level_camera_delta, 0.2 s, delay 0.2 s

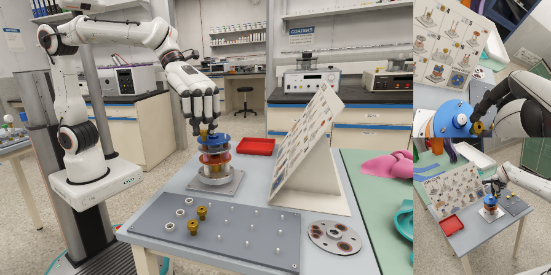R -24 197 641, 0 100 0, 66 0 -75, 0, tips 6 54 176, 36 79 179, 10 63 99, -14 58 89, -31 58 79. Base. Camera 373, -2 33 94, 100 7 0

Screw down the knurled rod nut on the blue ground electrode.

R499500500t513504498i493495496m500500500r500500500l501500499 B500500500
